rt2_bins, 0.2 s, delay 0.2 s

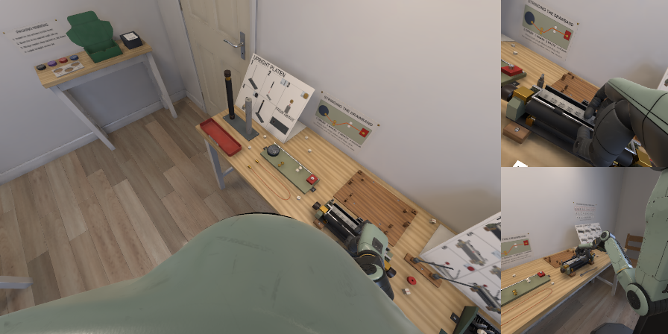R 325 -339 72, 29 1 -96, 75 -63 22, 6, tips 22 38 128, 24 75 130, 8 52 87, -13 50 76. Base. Camera 99 10 801, 54 8 -84, 15 -99 0

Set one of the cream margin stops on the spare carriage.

0 126 128 135 128 128 128 241 128 128 128 128 128 128 128 128 128 128 128 128 128 128 128
